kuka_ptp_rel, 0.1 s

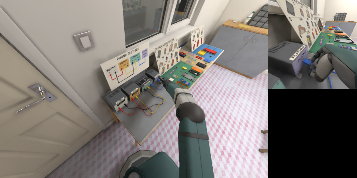R joints -56 65 60 1 53, 491 693 18, -16 62 -77, 96 27 2, 0, tips 14 35 105, 18 56 110, 6 44 66. Torso joints 473. Base. Head 64 52. Camera -26 238 696, 27 55 -79, 90 -44 0

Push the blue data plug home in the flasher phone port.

PTP_REL {A1 -0.05, A2 0.46, A3 -0.80, A4 0.35, A5 0.03}
GRIP(0.0)
